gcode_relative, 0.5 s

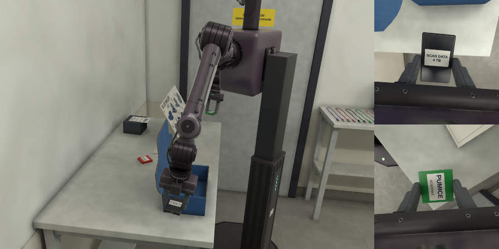R 385 -274 102, 1 21 -98, 100 -1 0, 55. L -50 653 125, 18 -6 -98, -90 -41 -13, 53. Base. Camera -565 1327 742, 54 -76 -37, -81 -59 3

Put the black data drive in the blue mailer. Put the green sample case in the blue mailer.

T1 G91 G1 X0.4 Y-0.4 Z-0.3 A0.0 B0.0 C0.0 S45.0
T2 G91 G1 X50.3 Y-118.8 Z-6.7 A-5.6 B3.8 C3.9 S43.5
